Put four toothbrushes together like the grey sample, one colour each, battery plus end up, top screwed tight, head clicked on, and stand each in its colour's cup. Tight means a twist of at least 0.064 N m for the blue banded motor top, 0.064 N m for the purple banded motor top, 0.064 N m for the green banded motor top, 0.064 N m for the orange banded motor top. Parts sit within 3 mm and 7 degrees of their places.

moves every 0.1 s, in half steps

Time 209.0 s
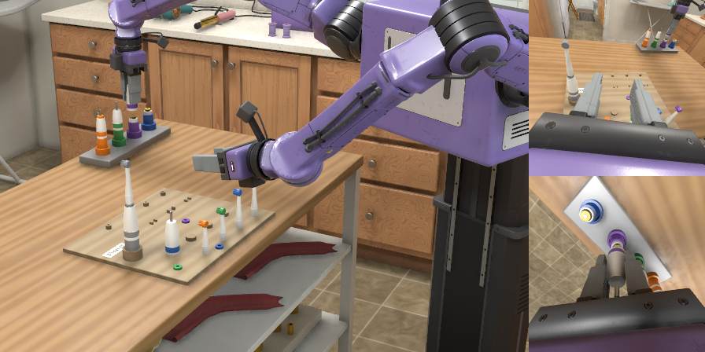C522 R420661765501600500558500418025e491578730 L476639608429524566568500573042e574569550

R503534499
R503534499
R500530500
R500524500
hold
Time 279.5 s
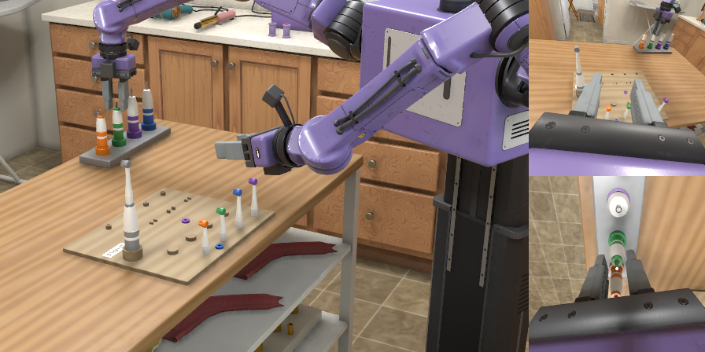C522 R412660750500600500597500477028e487577724 L487629598429524566568500573042e587560544

R502464496500496500500
R507452483500486500500
R516454465500474500504
R532470435500460500500
R545488411500450500500
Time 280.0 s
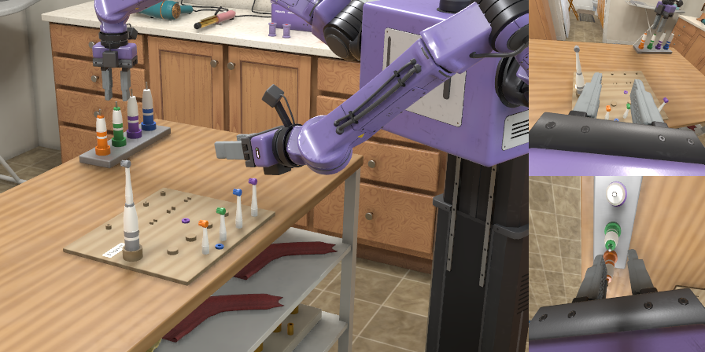C522 R415652745499600500599501490032e491568723 L487629598429524566568500573042e587560544

R553506390501444498500
R557518383501442498500e524434463
R557526379501442498500e520444458
R559530380498444499500e516454461
R557530379498444499500e516466470
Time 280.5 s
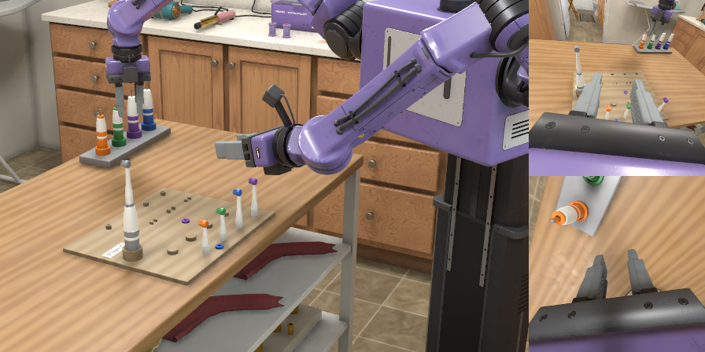C522 R426656720500600501595500531032e496555716 L487629598429524566568500573042e587560544

R559528380498444499500
R558528381500444500500
R559528380500444500500
R557530379500444500500
R557530379498444499500 L501500498
